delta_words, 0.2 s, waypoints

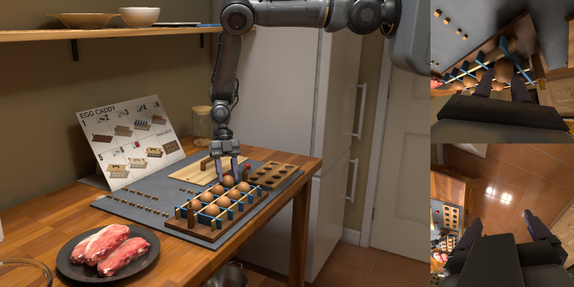R 700 116 1446, 0 100 0, 100 0 -6, 94. L 37 479 1139, 11 87 -47, 98 -1 20, 40. Base. Camera 559, 0 30 95, 100 1 0

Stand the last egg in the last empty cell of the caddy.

R right 0 L left 1 down 10 tipleft 1 close 2 B500500500
